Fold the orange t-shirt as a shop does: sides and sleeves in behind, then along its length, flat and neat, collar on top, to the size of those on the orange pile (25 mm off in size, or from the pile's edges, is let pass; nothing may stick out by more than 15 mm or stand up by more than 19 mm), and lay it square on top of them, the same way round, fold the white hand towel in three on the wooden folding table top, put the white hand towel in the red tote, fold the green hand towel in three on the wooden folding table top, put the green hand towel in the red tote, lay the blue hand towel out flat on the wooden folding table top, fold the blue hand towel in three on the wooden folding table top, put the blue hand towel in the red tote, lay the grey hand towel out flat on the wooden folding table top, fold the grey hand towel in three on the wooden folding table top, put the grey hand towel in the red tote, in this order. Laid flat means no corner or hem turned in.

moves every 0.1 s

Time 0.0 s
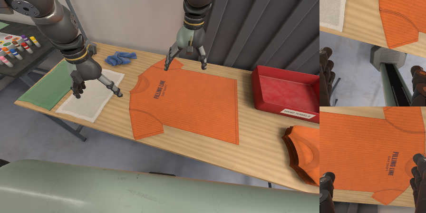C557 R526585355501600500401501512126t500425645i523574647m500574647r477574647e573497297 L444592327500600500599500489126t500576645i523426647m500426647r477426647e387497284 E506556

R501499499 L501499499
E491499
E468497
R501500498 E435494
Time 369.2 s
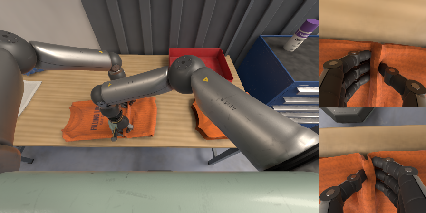C558 R453665316500600500400500497010t500482646i523507647m500509648r477508647e519561312 L451664361500600500600500504012t500518645i523489647m500489647r477490647e410548317 E500557

Ri500494499m500493499r500493499 Li500506500m500507500r500506500
R503502499i500494499m500498499r500493499 L502502498t500498499i500506499m500507499r500507499
Rt500508497i500496498m500495497r500496498 Li500507499m500508498r500507499
Rt500515494i500493496m500491496r500493496 Lt500498499i500507499m500508498r500507499
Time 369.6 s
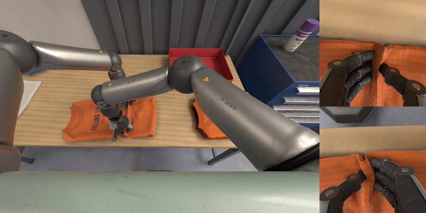C558 R453665316500600500400500497009t500481646i523504647m500508647r477505647e519561312 L451664361500600500600500504009t500519645i523493647m500493648r477495647e410548317 E500557

Rt500521491i500491495m500488495r500491495 L501501499t500499499i500506499m500507499
Rt500519492 Lt500496499i500502499m500503499r500503499
L502502499t500488496i500504497m500506497r500505497
R502502499 Lt500482493i500507496m500509495r500508495
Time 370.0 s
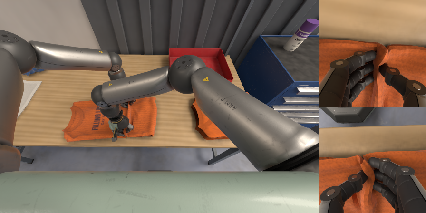C558 R453665316500600500400500497005t500484645i523502646m500507647r477503646e519561312 L451664361500600500600500503006t500518645i523497646m500495647r477498647e410548317 E500557

Lt500481492i500508496m500510495r500509495
Lt500483493
hold
L501502498
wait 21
R502496499500500501500 L502497499500500501500
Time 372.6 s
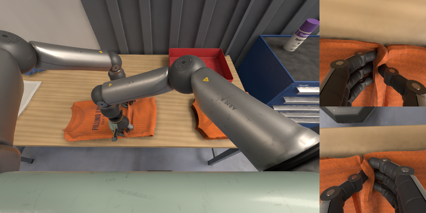C558 R453665316500600500400500497005t500484645i523502646m500507647r477503646e519561312 L451664361500600500600500503005t500517644i523497646m500495647r477499646e410548317 E500557

R504489499 L503491499500500502500
R505484499500500502500 L504485500500500503500
R505480498500500503500 L505481500500500503500
R506478498500500503500 L507478500500500503500
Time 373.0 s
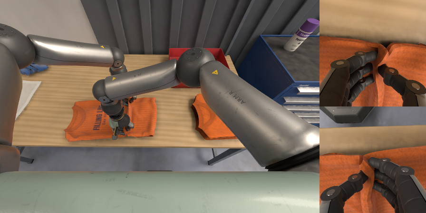C558 R455657315496600500400496496005t500485645i523502646m500507647r477503646e524557314 L453658361496600500600504504005t500516644i523498646m500494647r477499646e411545317 E500557

R506477498499500504500 L507477499500500504500
R507477498499500504500 L507477500500500504500
R508478499500500504500 L508478500499500504500
R508478499500500504500 L508478500499500505500
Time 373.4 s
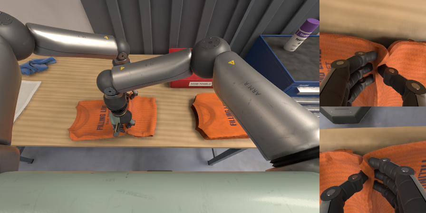C558 R457648315490600500401490496005t500485645i523502646m500507647r477503646e532553317 L455648361490600499599510503005t500516644i523498645m500494648r477499646e415539318 E500557

R508478499500500504500 L508478500500500505500
R509478500500500504500 L509477500500500505500
R509478499499500504500 L509478499500500505500
R510479499499500505500e522489504 L510479499500500504500e512495502
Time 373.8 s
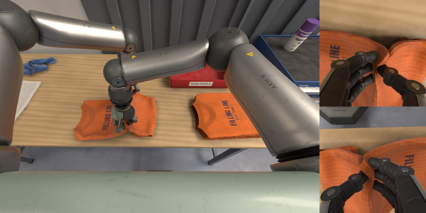C558 R460640315485599499401485496005t500485645i523502646m500507647r477503646e541549320 L458640361484599499599516503005t500516644i523498645m500494648r477499646e421533319 E500557

R511479500500500505500 L510479499500500504500e519490502
R511479499500500504500 L510479500500500505500e523485501
R512479499499500504500 L513479500500500505500e527485501
R512481499499500504500 L513481499499500505500e526484499
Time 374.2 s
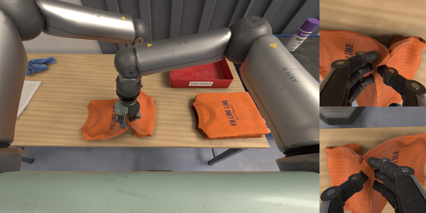C558 R465629316477597499403477496005t500485645i523502646m500507647r477503646e551544321 L463630361477597499597523503005t500516644i523499645m500493648r477499646e429527319 E500557

R511482499500500505500 L511482499499500505500e526486499
R510485499500500504500 L509484499500500504500e523487498
R508487500500500502500 L508487499e520487497
R505493499500500501500 L504493499500499501500
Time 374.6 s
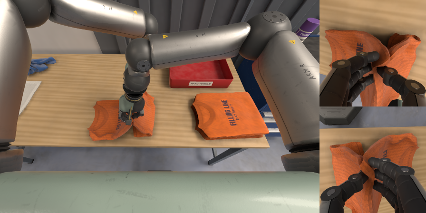C558 R468624316473596499404473496005t500485645i523502646m500507647r477503646e559542321 L466624361472596499596528503005t500515644i523501644m500493648r477499646e438520317 E500557

L501497499
L500499499500500500500
R499499499
hold
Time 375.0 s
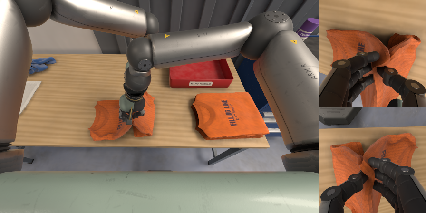C558 R468623316472596499404472496005t500485645i523502646m500507647r477503646e560541321 L467624361472596499596528504005t500515644i523501644m500493648r477499646e439520317 E500557

hold
hold
hold
B500499500
B500490500
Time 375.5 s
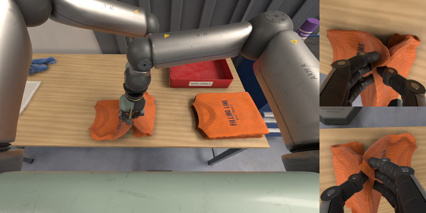C558 R469623316473596499404473496005t500485645i523502646m500507647r477503646e560541322 L467624361472596499596528504005t500515644i523501644m500493648r477499646e439520317 E500557

B500476500
B501461500
B501450499
B500444499
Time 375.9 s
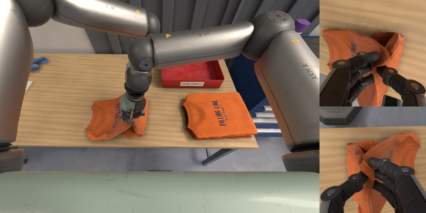C558 R469623316473596499404473496005t500485645i523502646m500507647r477503646e558541321 L468624361472596499596528503005t500515644i523501644m500493648r477499646e437520317 E500557

B500444499
B501450499
B501459500
B500473500
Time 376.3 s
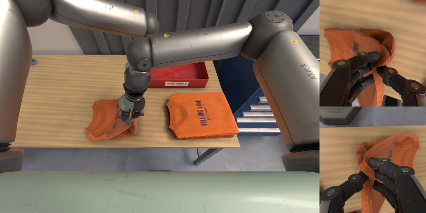C558 R468623316472596499404472496005t500485645i523502646m500507647r477503646e558541322 L466623361472596499596528504005t500515644i523501644m500493648r477499646e437520317 E500557

R496500499 B500488500
hold
hold
hold
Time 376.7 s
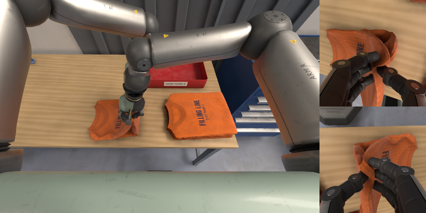C558 R469623316473596499404473496005t500485645i523502646m500507647r477503646e560541322 L467624361472596499596528504005t500515644i523501644m500493648r477499646e439520317 E500557

hold
L504499499
hold
hold
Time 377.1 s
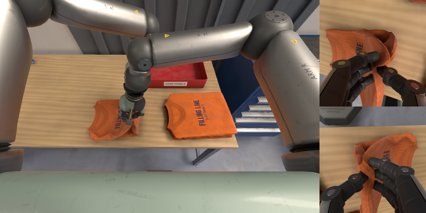C558 R468623316472596499404472496005t500485645i523502646m500507647r477503646e559541322 L467624361472596499596528503005t500515644i523501644m500493648r477499646e438520317 E500557

hold
hold
hold
hold
hold
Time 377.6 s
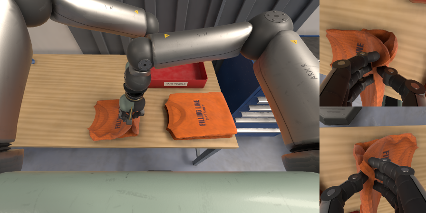C558 R469623316472596499404472496005t500485645i523502646m500507647r477503646e560541322 L467624361472596499596528504005t500515644i523501644m500493648r477499646e439520317 E500557

hold
R502501499 L502501499
R504503499500500501500 L504502499500500501500
R507505499500500502500 L507504499500500502500
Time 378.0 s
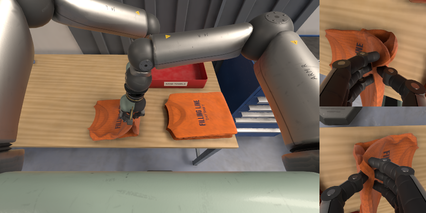C558 R469624316472596499404472496005t500485645i523502646m500507647r477503646e561542322 L468624361472596499596528503005t500515644i523501644m500493648r477499646e440520318 E500557

R510506499500500503500 L509506499500500503500
R510507499500500503500 L510507499
R510507499500500503500 L509506499500499502500
R507506499 L506505499500499502500
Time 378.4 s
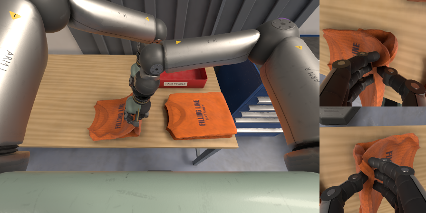C558 R473627316468595499405468496005t500485645i523502646m500507647r477503646e567546321 L471627362468595498595532504005t500515644i523501644m500493648r477499646e446523318 E500557

R505504499500500501500 L504503498500500502500
R502502499 L502501498
L500500499
hold
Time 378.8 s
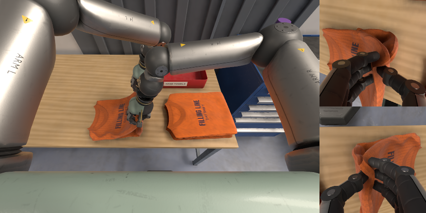C558 R474629316467594499406467496005t500485645i523502646m500507647r477503646e569547321 L472629361467594498594533504005t500515644i523501644m500493648r477499646e449524319 E500557

hold
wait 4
R499499499
hold
hold
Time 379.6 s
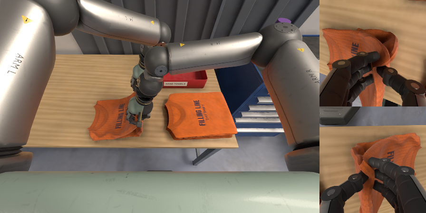C558 R474629316467594499406467496005t500485645i523502646m500507647r477503646e569547321 L472629361467594498594533504005t500515644i523501644m500493648r477499646e449524319 E500557

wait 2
B500498500
B500490500
B500479500
B500467500
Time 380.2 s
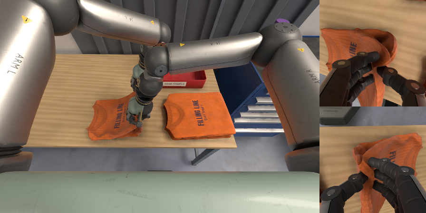C558 R475629316468595499405468496005t500485645i523502646m500507647r477503646e571547321 L473629362467594498594533504005t500515644i523501644m500493648r477499646e451524319 E500557

B499456500
B499447500
B499441500
B500438500
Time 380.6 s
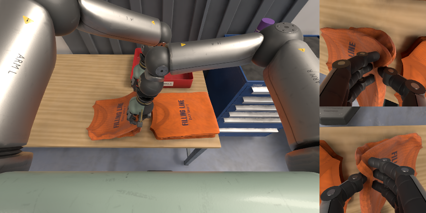C558 R475628316467594499406467496005t500485645i523502646m500507647r477503646e573547321 L473629361467594498594533504005t500515644i523501644m500493648r477499646e453524318 E500557

B500435501
B500436501
B499438500
R501499498 B499444500
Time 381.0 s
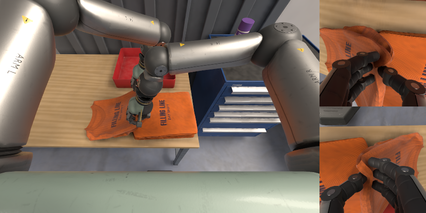C558 R474629316467594499406467496005t500485645i523502646m500507647r477503646e569547321 L472629361467594498594533504005t500515644i523501644m500493648r477499646e448524318 E500557

B499450500
B499458500
B500468500
B500480500
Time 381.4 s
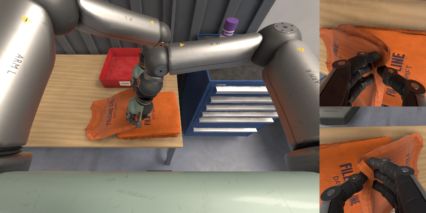C558 R473628316467594499406467496005t500485645i523502646m500507647r477503646e569547321 L472628362466594498594534504005t500515644i523501644m500493648r477499646e449524319 E500557

B500492500
hold
hold
hold
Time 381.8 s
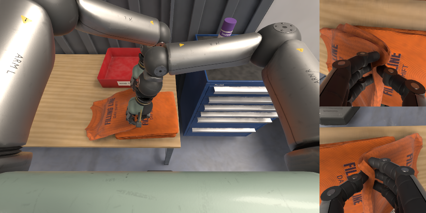C558 R474629316467594499406467496005t500485645i523502646m500507647r477503646e569547321 L472629361467594498594533504005t500515644i523502644m500493648r477499646e449524319 E500557

hold
hold
hold
hold
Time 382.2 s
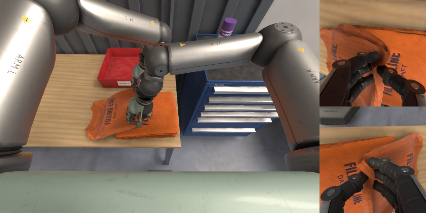C558 R474629316467594499406467496005t500485645i523502646m500507647r477503646e569547321 L472629361467594498594533504005t500515644i523502644m500493648r477499646e448524319 E500557

hold
hold
hold
R501500499 L501500499
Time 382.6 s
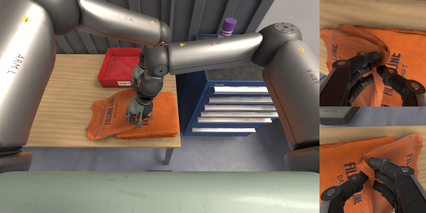C558 R474629316467594499406467496005t500485645i523502646m500507647r477503646e569547321 L472629361467594498594533504005t500515644i523502644m500493648r477499646e449524319 E500557

R503505499500500501500 L502504499
R505510499 L504509499500500501500
R506512500500500501500 L505511500
R505511500500500502500 L505511500500500501500
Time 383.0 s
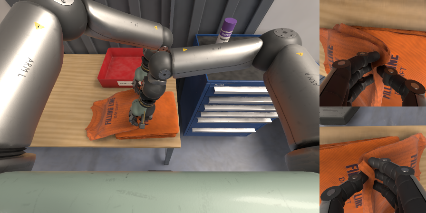C558 R476633316465594498406465496005t500485645i523502646m500507647r477503646e572550321 L474633362466594498594534503005t500515644i523502644m500493648r477499646e451527319 E500557

R503506499 L503506499501500501500
R501501499 L501501498
hold
L499499499
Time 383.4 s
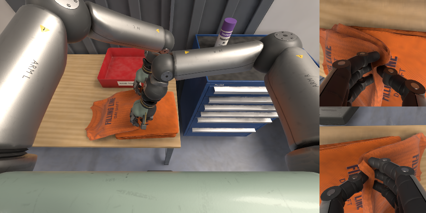C558 R476634316465593498407465496005t500485645i523502646m500507647r477503646e573552321 L474634362465594499594535504005t500515644i523502644m500493648r477499646e452529319 E500557

hold
hold
B500494500
B500481500
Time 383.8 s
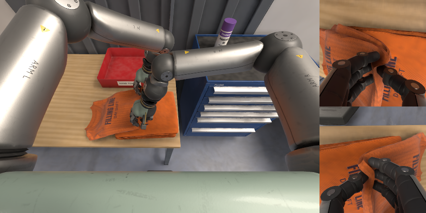C558 R477634316465594498406465496005t500485645i523502646m500507647r477503646e574552320 L475634362465594499594535504005t500515644i523502644m500493648r477499646e453529319 E500557

B500465500
B500454500
B500449500
B500450500
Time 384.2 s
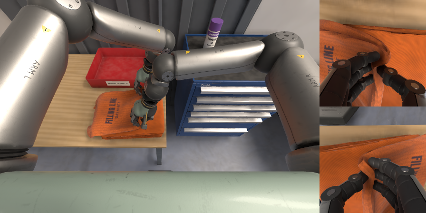C558 R476634316464593498407464496005t500485645i523502646m500507647r477503646e570552320 L475634362465594499593535503005t500515644i523502644m500493648r477499646e450529319 E500557

B500459501
B500474501
hold
hold
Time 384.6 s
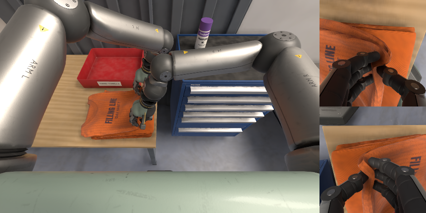C558 R475634316464593498407464496005t500485645i523502646m500507647r477503646e571552321 L473634362465594499593535504004t500515644i523502644m500493648r477499646e450529319 E500557

hold
hold
Lm500513494
hold
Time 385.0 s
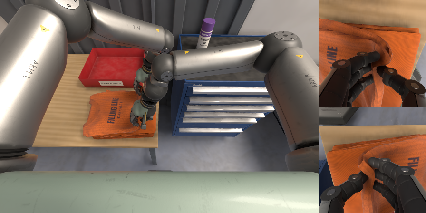C558 R476634316465594498407465496005t500485645i523502646m500507647r477503646e573552321 L475634362465594499594535504004t500515644i523502644m500493648r477499646e453529319 E500557

hold
hold
hold
hold
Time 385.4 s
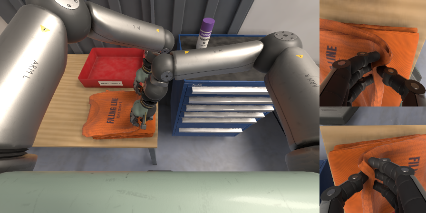C558 R476634316465594498407465496005t500485645i523502646m500507647r477503646e573552321 L475634362465594499594535504004t500515644i523502644m500493648r477499646e453529319 E500557

hold
R502501499 L502501499
R503503500500500501500 L503503499500500501500
R504506500 L504505500
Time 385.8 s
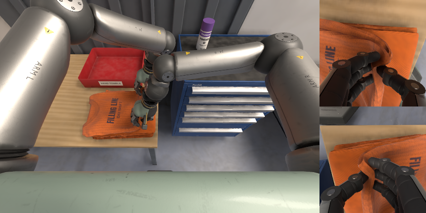C558 R477635317464593498407464496005t500485645i523502646m500507647r477503646e574552320 L475635362464593499593536503004t500515644i523502644m500493648r477499646e454530319 E500557

R505507500500500502500 L505507501500500502500
R506508501 L505508501
R506508501500500502500 L505507500500500502500
R505508500 L505508500
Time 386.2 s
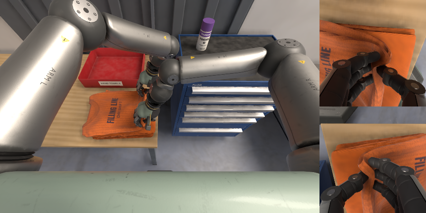C558 R479639317461592498408461496005t500485645i523502646m500507647r477503646e578555319 L477639363462592498592538503004t500515644i523502644m500493648r477499646e459533319 E500557

R506508500500500501500 L505508501500500502500
R506508500501500501500 L505507501
R506507500500500502500 L506507500500499501500
R506506500500500502500 L507507500501499501500
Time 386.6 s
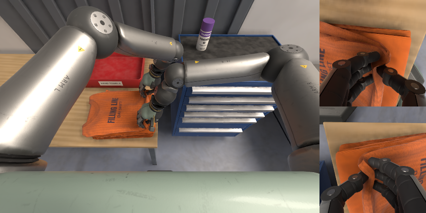C558 R482642318459591498409459496005t500485645i523502646m500507647r477503646e582558318 L480642364460591498591540504004t500515644i523502644m500493648r477499646e464538318 E500557

R507507500 L507507499501500501500
R507507499500500501500 L506506499500500501500
R507506499 L505506500
R506505500500500501500 L505505499500500501500
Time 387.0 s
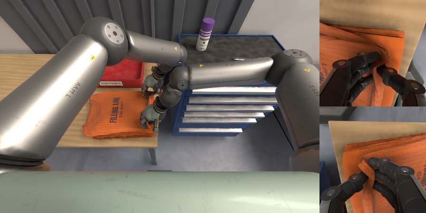C558 R485645318458591498409458496005t500485645i523502646m500507647r477503646e586561317 L483646364458591498591542504005t500515644i523502644m500493648r477499646e469542317 E500557

R504504500 L504503499
L502501499
hold
hold
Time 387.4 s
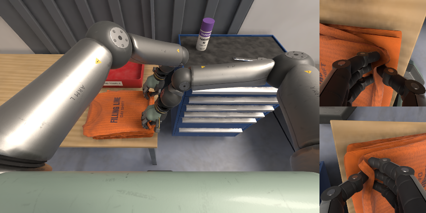C558 R486646318457590498410457496005t500485645i523502646m500507647r477503646e587562316 L484646364458591498591542504005t500515644i523502644m500492648r477499646e471544317 E500557

hold
hold
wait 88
R502500499 L501500499
R504500499 L503501499
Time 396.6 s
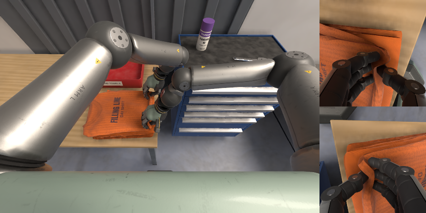C558 R486646318458591498410457496005t500485645i523502646m500507647r477503646e588562316 L484646364458591498591542504005t500515644i523502644m500492648r477499646e472544317 E500557

R505501499500499500500 L504501499
R504501499 L504500499
R504501499 L504500499500499500500
R504500499 L503501499
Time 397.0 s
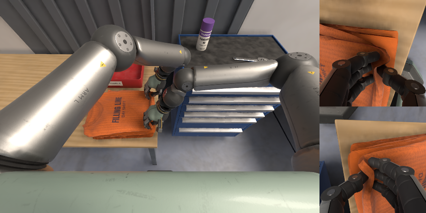C558 R488647318457590498410457495005t500485645i523502646m500507647r477503646e590562315 L486647364458591498590542505005t500515644i523502644m500492648r477499646e474546316 E500557

R503500500 L502501498
hold
hold
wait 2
Rt500514494i500495498m500490496r500495498 Lt500488495i500500499m500511495r500505497
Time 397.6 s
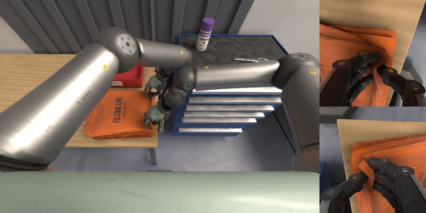C558 R489647319457590498410457495005t500485645i523502646m500507647r477503646e591562315 L486647364458591498590542505005t500515644i523502644m500492648r477499646e475546316 E500557

Rt500503497i500507500m500502498r500507500 L500499498500501500500t500498498i500488502m500499498r500493500
Rt500489500i500520501m500516499r500516500 Lt500512501i500480503m500486499r500478501
Rt500483500i500524500m500517499r500521500 L500498498501500500500t500517502i500476503m500480499r500474501
R500498499500501499500t500482501i500519500m500520500r500519500 L500497499t500518501i500480501m500481499r500478500
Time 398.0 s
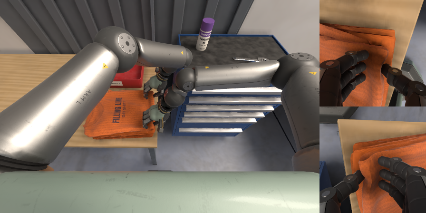C558 R489647318457590498410457495024t500478644i523518647m500519646r477516646e590562315 L487647364457590498590543504023t500522644i523484646m500481647r477481647e475546315 E500557

R501497499t500489500i500513500m500512500r500515500 L500497499500500499500t500510500i500485500
R502496499501500498500t500496500r500508500 L501497498500500498500t500505500r500495500
R503496499501500497500 L503496498500500497500t500501500m500498500
R504497499500500497500 L504496498500500497500
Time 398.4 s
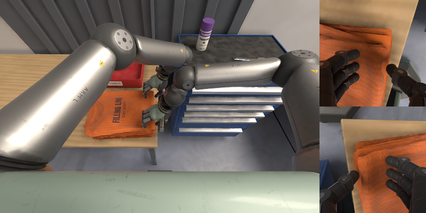C558 R490646319460592499408460496045t500468645i523530646m500531646r477530646e590560315 L488646364460592498591540504045t500532645i523470647m500470646r477470647e474544316 E500557

R505497499500500496500 L504496499500500496500
R506496499500500495500 L505496499501500495500
R506494499500500495500e492487504 L505495498501500495500
R505490499500500494500e489483505 L505490498500499494500
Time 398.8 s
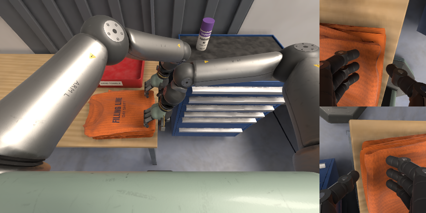C558 R494644319467594499406467496046t500468645i523530646m500531646r477530646e588556316 L491644364467594499594533504045t500532645i523469647m500470646r477469647e470541317 E500557

R504486499501500492500e485483506 L504485498500499492500
R501481498501500491500 L501481499500500490500
R498479497500500490500 L497478500501500490500
R495478496500500492500 L489476504501501493500
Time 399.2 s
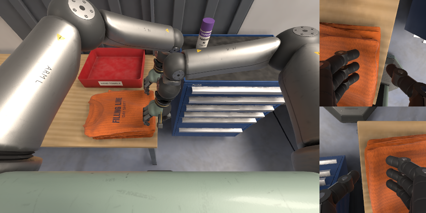C558 R495637318478598499402478496046t500468645i523530646m500531646r477530646e580548319 L492637364478598499597522505045t500532645i523469647m500470646r477469647e458533319 E500557

R493481493500501495500 L481476508500502495500
R493482491500501497500e485480502 L478477511
R493482491500501497500e485474501 L478477512500501497500
R493482492500502497500e485476500 L478477511500501497500
